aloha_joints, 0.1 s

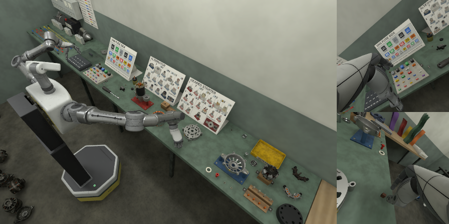R joints 82 87 -114 70 -101 79 -59, 489 -723 50, -3 -6 -100, -46 -88 7, 10, tips 16 32 135, 17 69 135, 7 47 80, -11 43 71. L joints -10 85 43 138 87 -89 42, 432 456 306, 0 0 -100, -100 0 0, 104, tips 9 10 133, 25 -112 135, 6 -113 135, -11 -113 131. Torso joints 702. Base. Camera -115 -1138 1254, 50 43 -76, 67 -75 2
[-0.166, 1.490, 0.758, 2.404, 1.517, -1.553, 0.740, 1.00, 0.009, 0.010, 0.133, 0.025, -0.112, 0.135, 0.006, -0.113, 0.135, -0.011, -0.113, 0.131, 1.433, 1.511, -1.983, 1.218, -1.767, 1.377, -1.034, 0.09, 0.016, 0.032, 0.135, 0.017, 0.069, 0.135, 0.007, 0.047, 0.080, -0.011, 0.043, 0.071, 0.702, 0.000, 0.000, 0.000]

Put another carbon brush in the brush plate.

[-0.165, 1.492, 0.755, 2.403, 1.516, -1.552, 0.740, 1.00, 0.009, 0.010, 0.133, 0.025, -0.112, 0.135, 0.006, -0.113, 0.135, -0.011, -0.113, 0.131, 1.412, 1.487, -1.980, 1.184, -1.754, 1.367, -1.036, 0.09, 0.016, 0.032, 0.135, 0.017, 0.070, 0.135, 0.007, 0.047, 0.079, -0.011, 0.043, 0.071, 0.702, 0.000, 0.000, 0.000]
